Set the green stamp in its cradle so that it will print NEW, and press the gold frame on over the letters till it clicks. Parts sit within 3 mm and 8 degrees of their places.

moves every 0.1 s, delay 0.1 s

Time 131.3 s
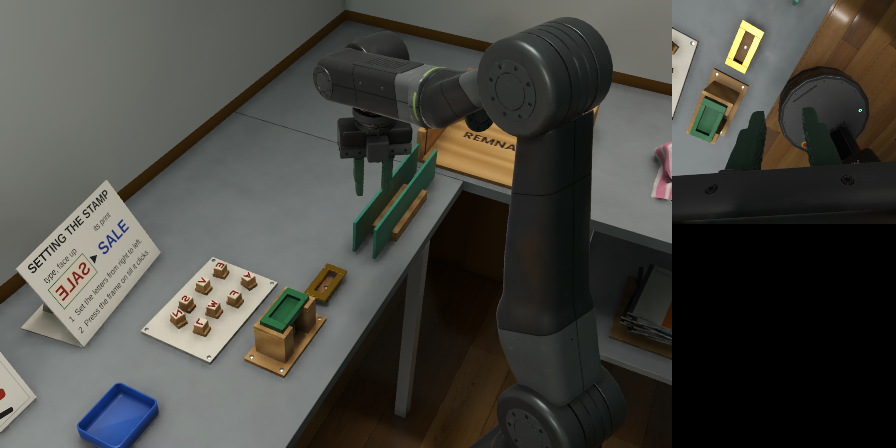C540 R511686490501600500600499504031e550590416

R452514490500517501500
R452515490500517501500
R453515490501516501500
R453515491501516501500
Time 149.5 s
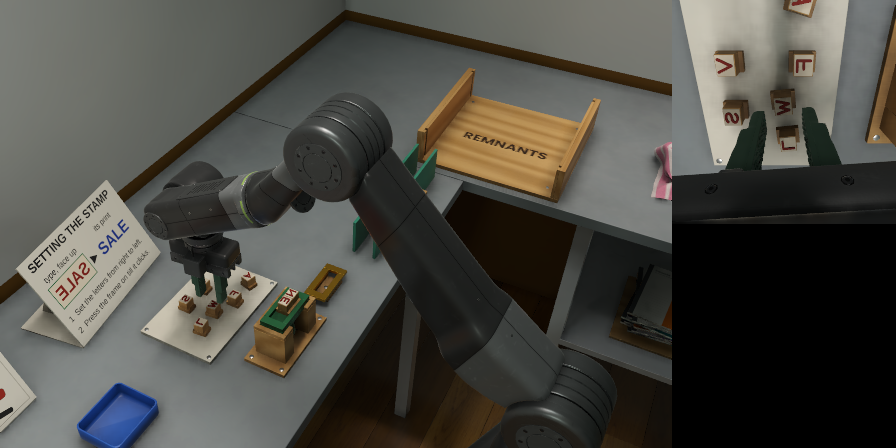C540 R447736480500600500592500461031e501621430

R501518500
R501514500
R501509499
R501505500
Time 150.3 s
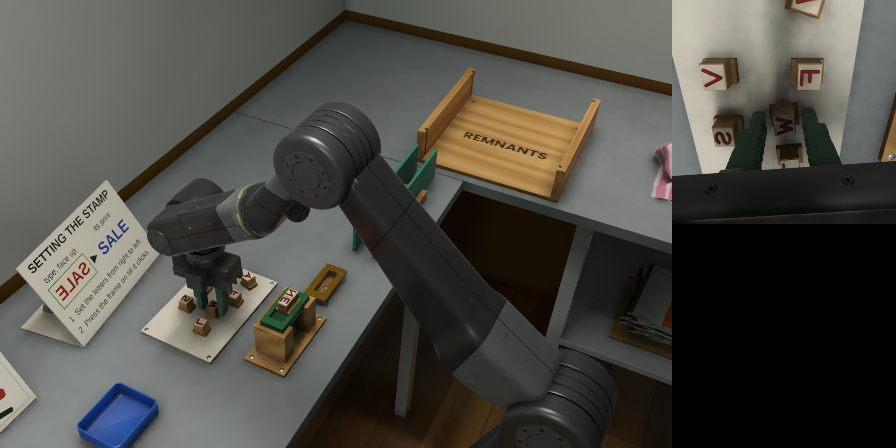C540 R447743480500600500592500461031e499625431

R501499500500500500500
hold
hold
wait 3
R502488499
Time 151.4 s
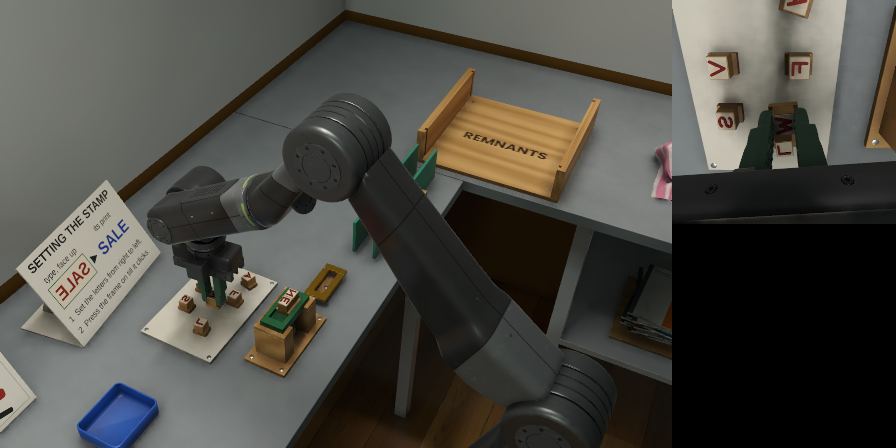C540 R450732478500600500592500460017e507615426

R537465478500504500500
R539470477500504500500
R541477476499504499500
R539492477499503499500
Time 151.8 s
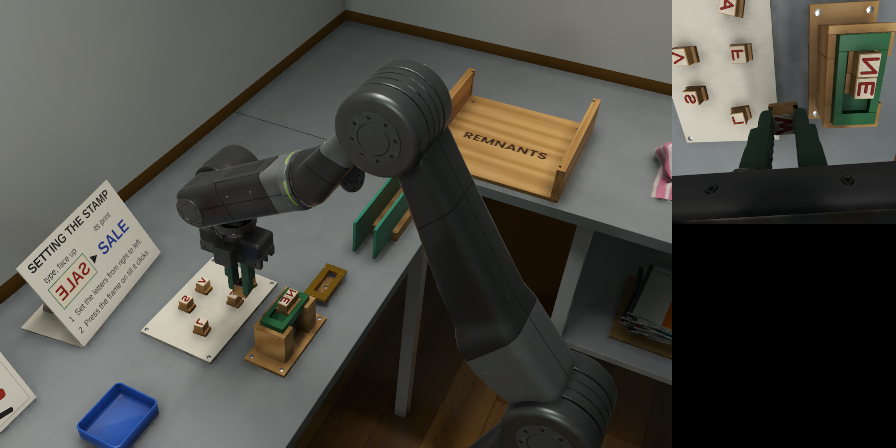C540 R466718468499600501589501455017e522601417

R533508480500502499500
R520517488
R508517496
R502511499
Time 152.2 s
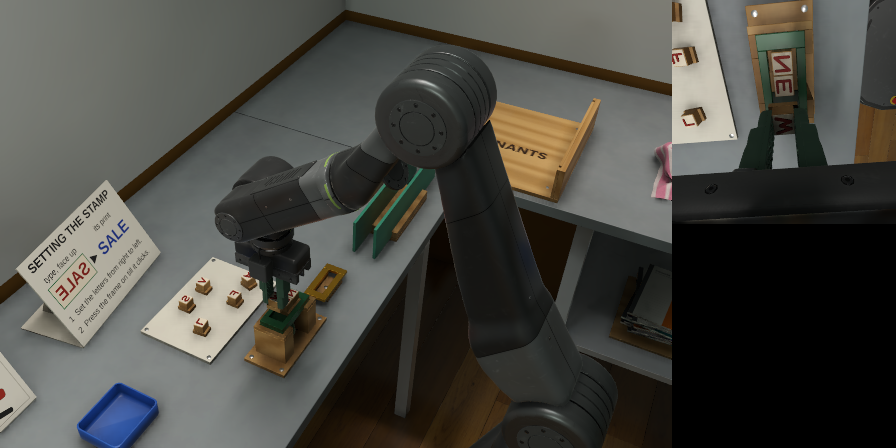C540 R477721461501600500588500453017e525599415

R500503500
hold
hold
R502501501
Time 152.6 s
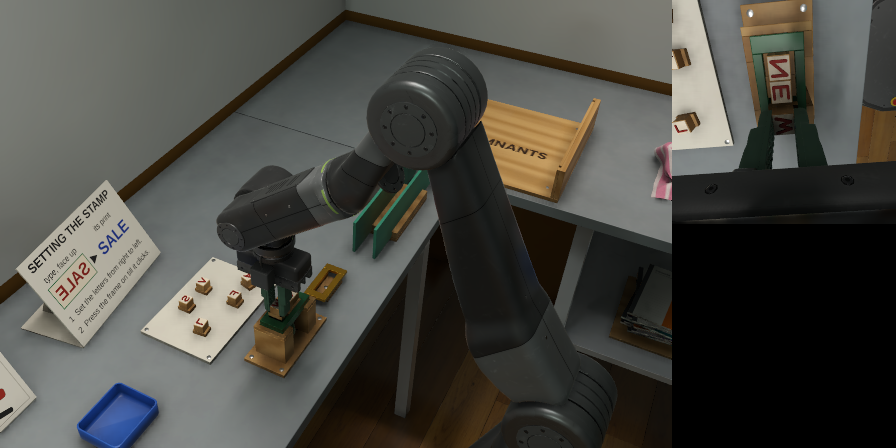C540 R477723461501600500588500453017e525599416

R502503502500501500500
R502504501
R501505500
R501505500
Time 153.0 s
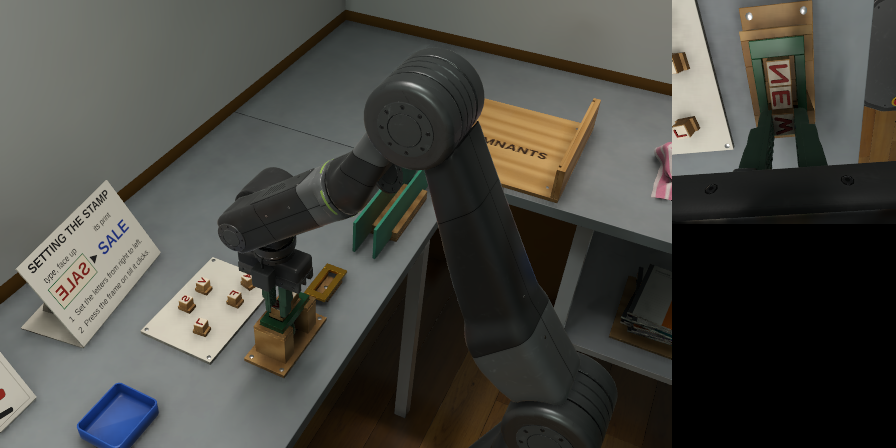C540 R478725462501600500588499452017e523600417

R501505500
hold
hold
hold
R501500500500500501514
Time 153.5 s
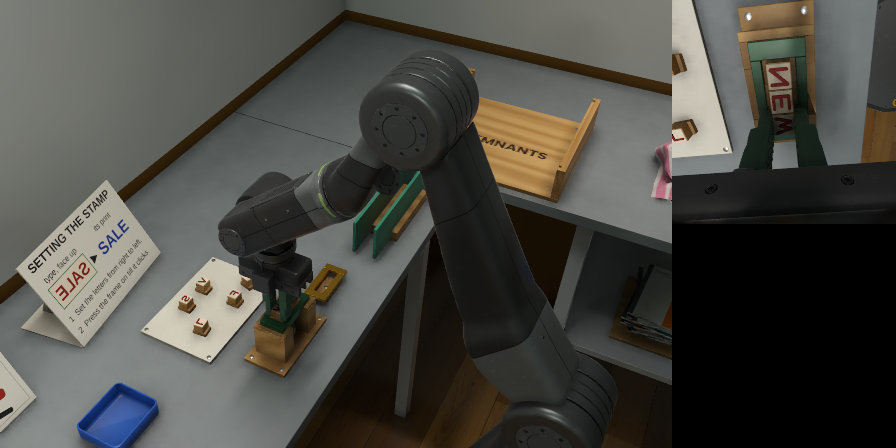C540 R478726462501600500588499452017e523601417

hold
R502500500500500500500
hold
hold
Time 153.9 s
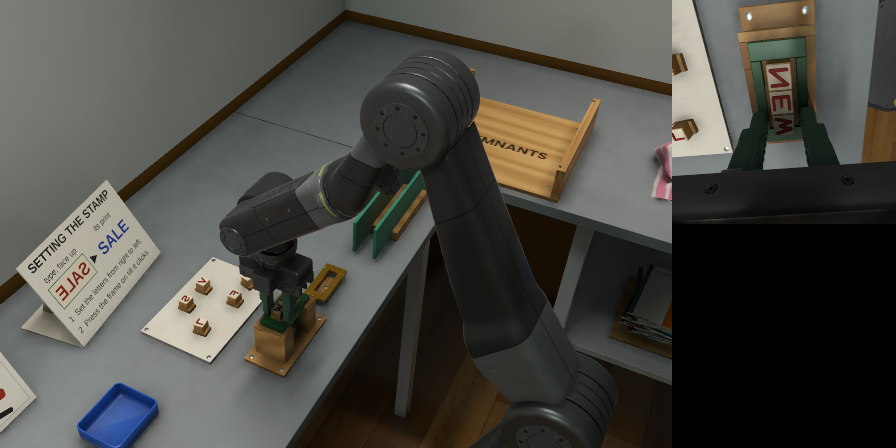C540 R478727462500600500588500452031e523601417

hold
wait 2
R501489499
R502480502
R510483518
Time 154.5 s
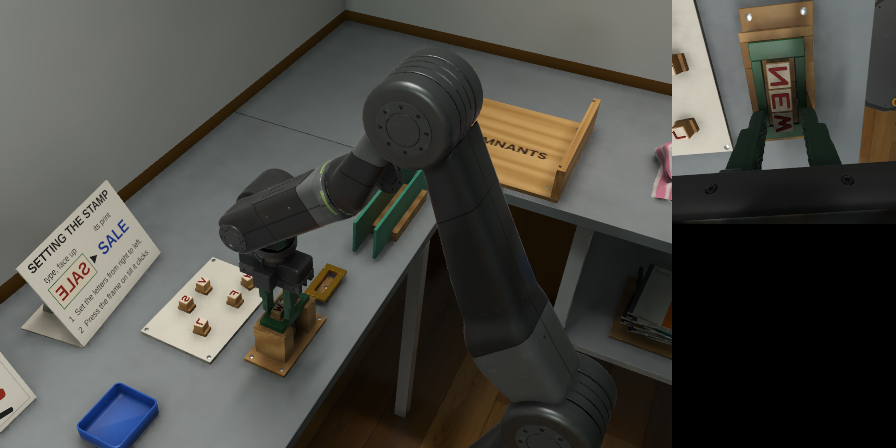C540 R478722463500600500588500452031e525599416

R519493535500500500529
R524503543
R525511543
R524517542
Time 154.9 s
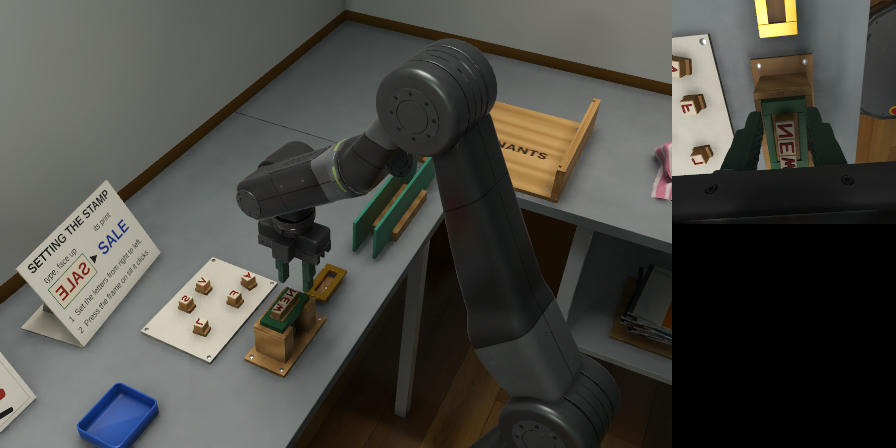C540 R487723480500600500588500452058e527601425

R523520541
R521522537
R518523532
R512521520
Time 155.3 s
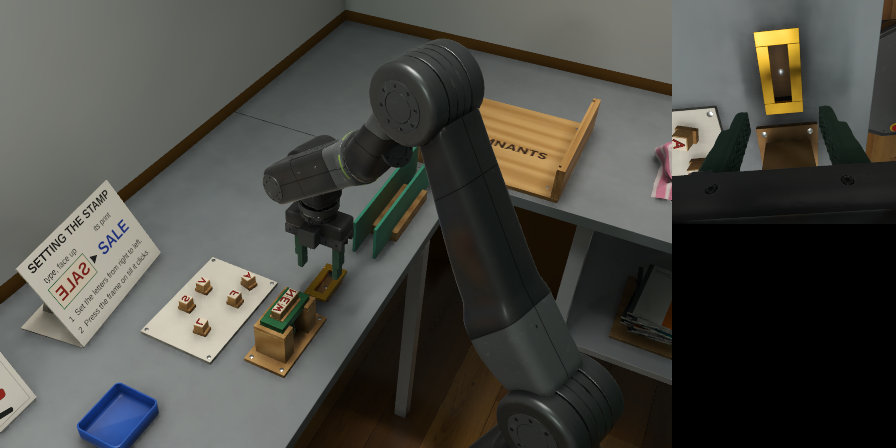C540 R496733496500600500588500452060e526608439

R506517509
R502509502
hold
hold
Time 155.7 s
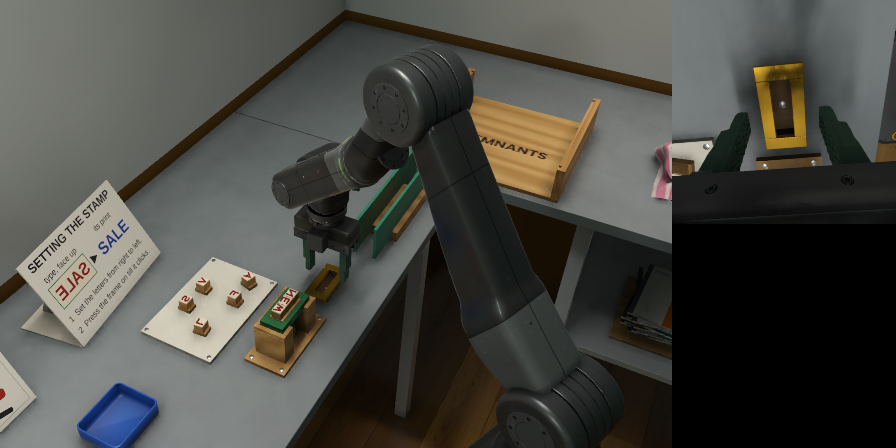C540 R498738499500600500588500452060e525611442

hold
hold
R500499499
hold
R500500499
R500500499
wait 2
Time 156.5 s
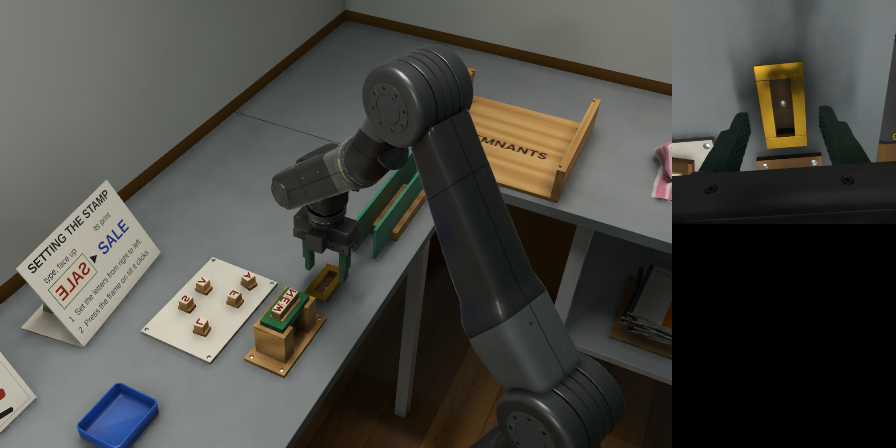C540 R497738498500600500588500452060e525611442

R500507499500499500500
R500515499
R500515499
R500509499
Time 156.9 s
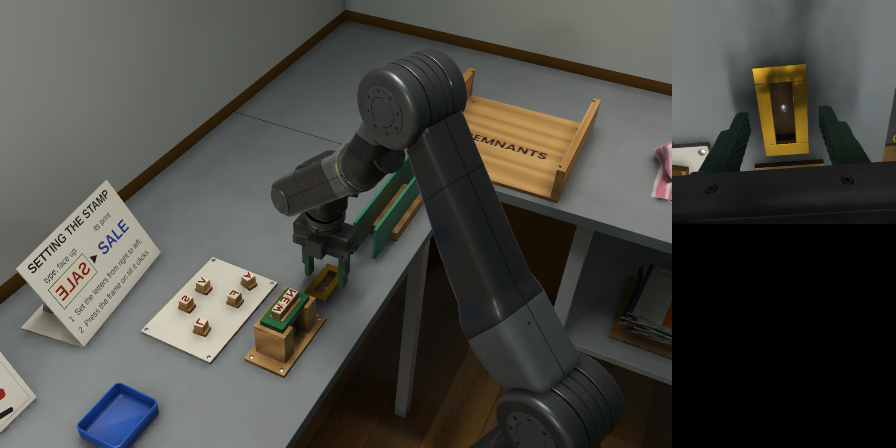C540 R497743498500600500588500453060e523613444

R500504499
hold
R501500500
R501499500500500500460
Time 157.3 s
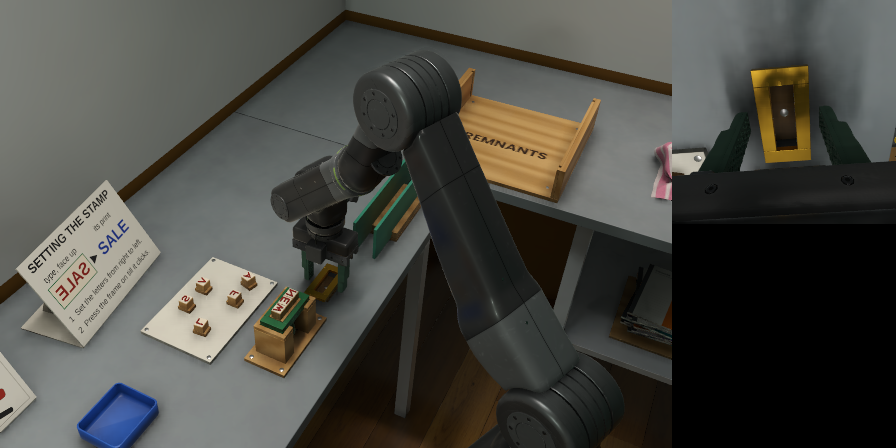C540 R497744498500600500588500453060e522614445

R501499500500500500460
R501499499500500500460
hold
R500499499500500501460
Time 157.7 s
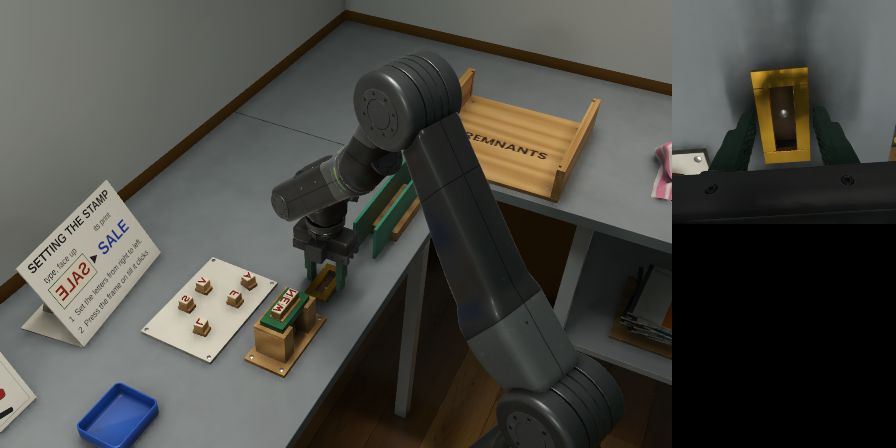C540 R497744498500600500588500453043e522614445

R500499499500500501490
R501499500500500500490
R501500500500500500490
hold
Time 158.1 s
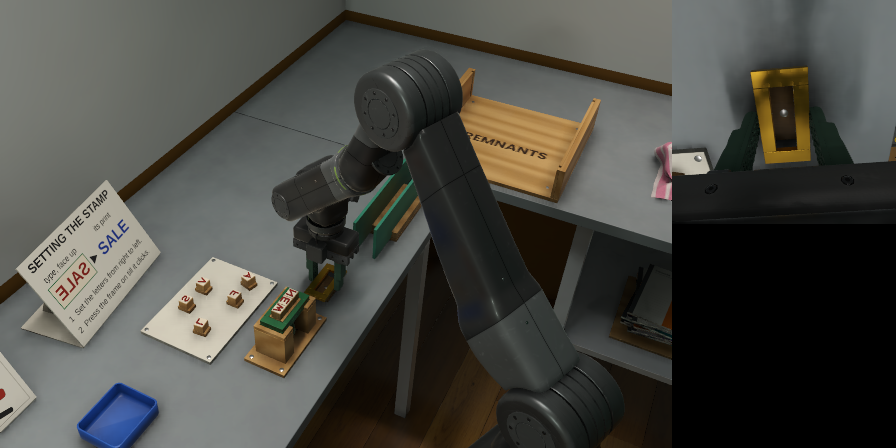C540 R497744498500600500588500453043e523614445

hold
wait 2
R500488498
R499476497
R496463490501500501500
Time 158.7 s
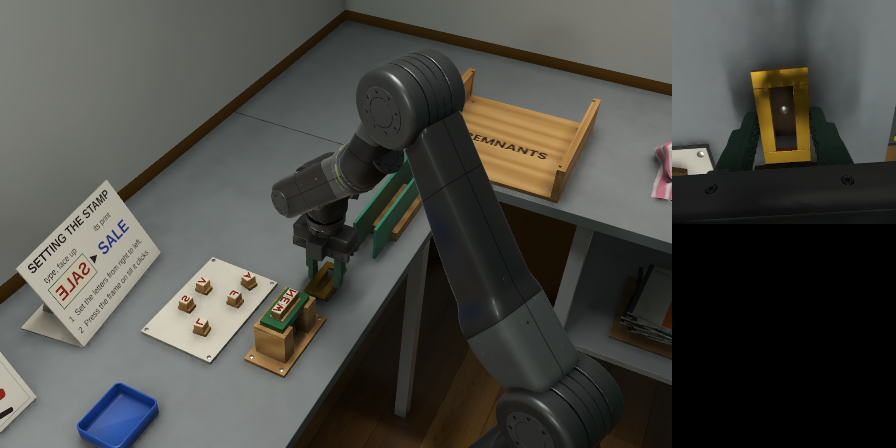C540 R497739498500600500588500453043e524611442

R492457482501500502500
R487458472502500503500
R483465465503500505500
R479473460503500506500
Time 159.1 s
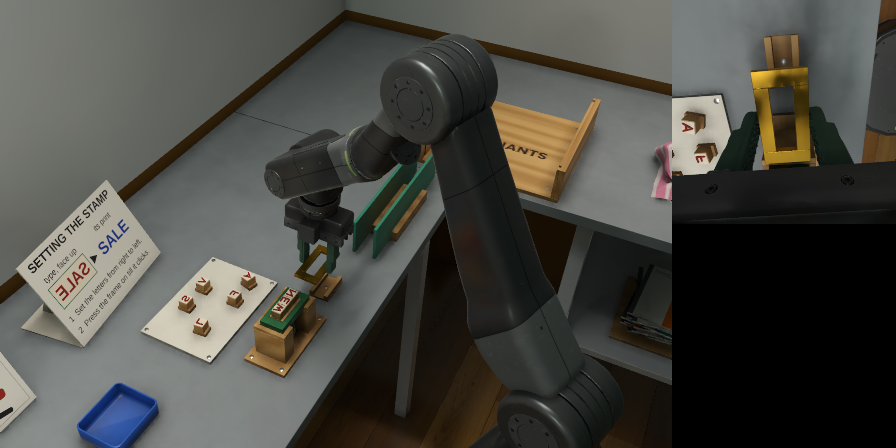C540 R491722487495600503588506453043e531600428

R478480457503500507500
R479490457503500506500
R482499461502500505500
R488508475501500503500
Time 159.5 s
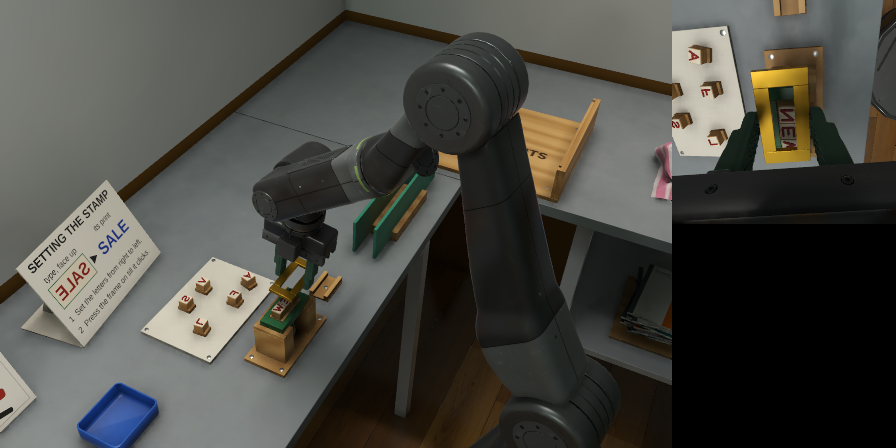C540 R482717469486599508587516453043e534595415

R496514490
R500510498
R501503500
hold
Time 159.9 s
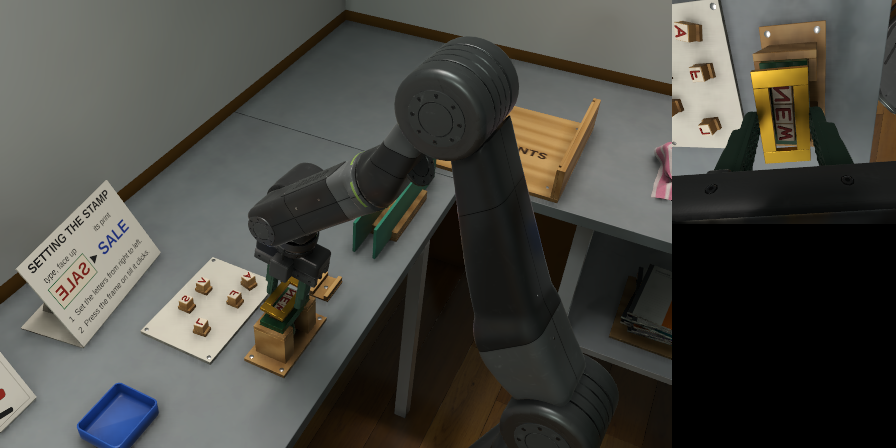C540 R480721466485599508587517453043e532596415

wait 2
R501503500
R501506500500499500500
R500505500
R499502501500500499500
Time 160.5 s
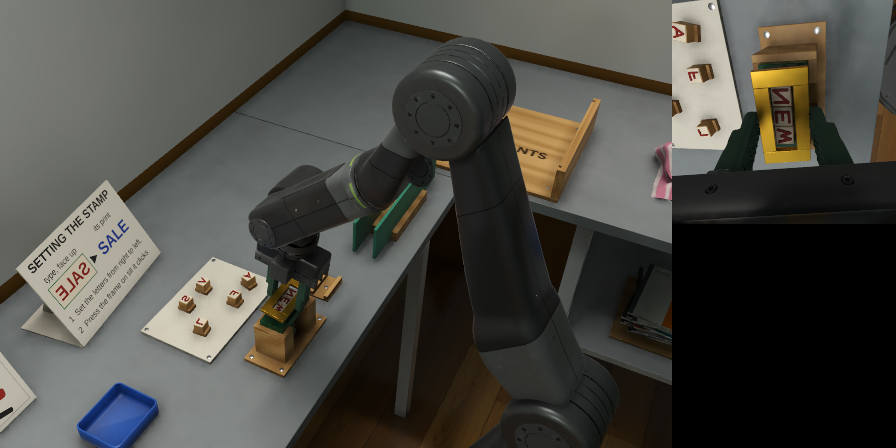C540 R480723467485599508587517454043e530596416

R499502500498500496500
R500503499496500492500
R501504499495500490500
R501505499495500491500
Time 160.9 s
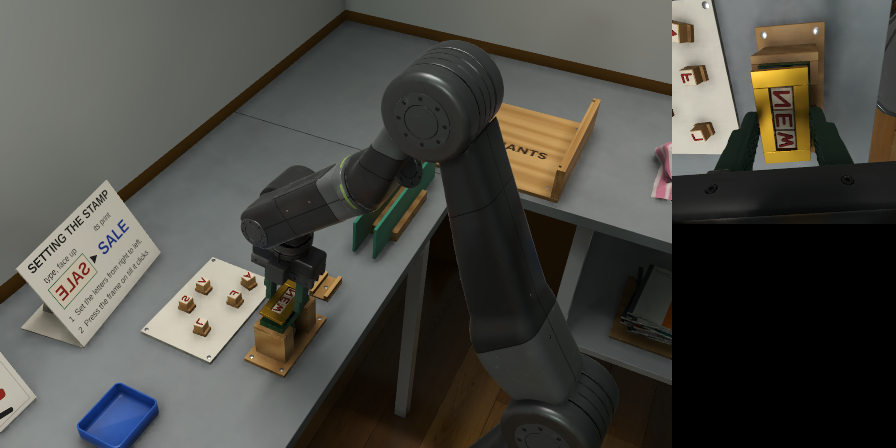C540 R480724467494600504588507454043e526599418

R501503500497500495500
hold
hold
hold
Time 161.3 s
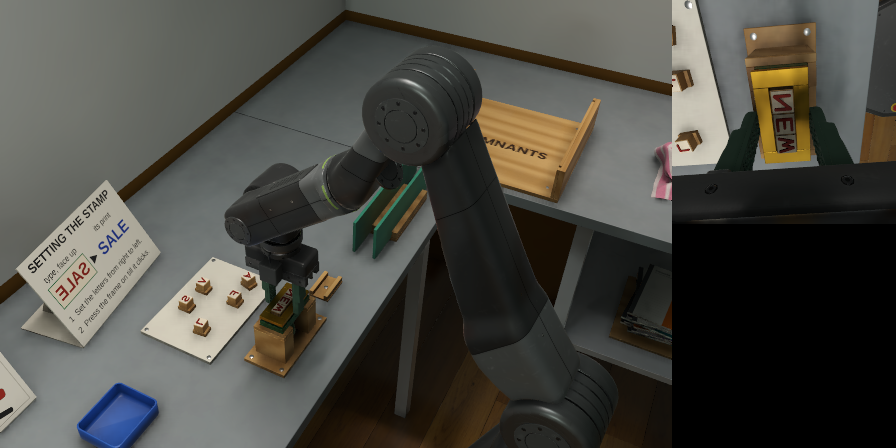C540 R480726467500600500588500453043e524601419

R501501499
R501503499
R501505500
R501506500
